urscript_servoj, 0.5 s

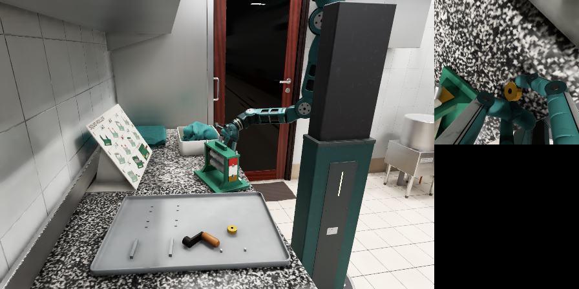R joints -52 -1 83 67 -52 98, 213 384 877, -11 44 -89, 22 -87 -45, 35, tips 0 29 106, 21 12 151, -21 12 153. Torso joints 832. Base. Camera -971 631 1358, 93 -18 -33, -19 -98 1
servoj([-0.9057, -0.0179, 1.4426, 1.1679, -0.9114, 1.7034])
rq_move(195)
set_thumb([0.000, 0.029, 0.106])
set_index([0.021, 0.012, 0.151])
set_middle([-0.021, 0.012, 0.153])
set_torso([0.832])
set_base([0.000, 0.000, 0.0000])

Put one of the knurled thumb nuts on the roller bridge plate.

servoj([-0.7329, 0.0017, 1.0951, 1.7752, -1.1260, 1.0577])
rq_move(220)
set_index([0.017, 0.010, 0.150])
set_middle([-0.015, 0.009, 0.151])
set_base([0.000, 0.000, -0.0001])
